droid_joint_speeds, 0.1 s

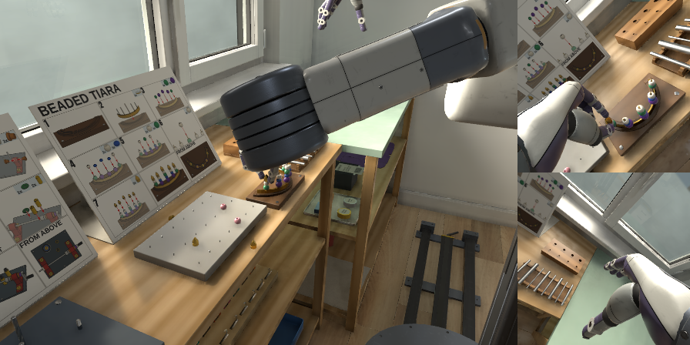R joints 118 77 -92 134 -99 84 -123, 431 -281 356, 0 0 -100, 100 0 0, 96, tips 15 -12 123, 21 106 124, 4 106 125, -13 107 122, -28 104 102. L joints 69 49 -98 122 30 -58 77, 472 111 66, -3 -10 -99, -97 26 0, 4, tips 15 -33 125, 16 -61 125, 6 -44 70, -10 -41 61, -21 -40 55. Torso joints 705. Base. Camera 116 850 475, 41 -80 -44, -89 -45 -1

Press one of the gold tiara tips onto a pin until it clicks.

[0.00, 0.00, 0.00, 0.00, 0.00, 0.00, 0.00, 0.00, 0.000, 0.000, 0.000, 0.000, 0.000, 0.000, 0.000, 0.000, 0.000, 0.000, 0.000, 0.000, 0.000, 0.000, 0.000, 0.00, 0.00, 0.00, 0.00, 0.00, 0.00, 0.00, 0.92, -0.001, 0.017, 0.000, 0.000, 0.000, 0.000, 0.001, -0.002, 0.016, 0.000, 0.000, 0.000, 0.000, 0.000, 0.000, 0.000, 0.000, 0.000, 0.00]
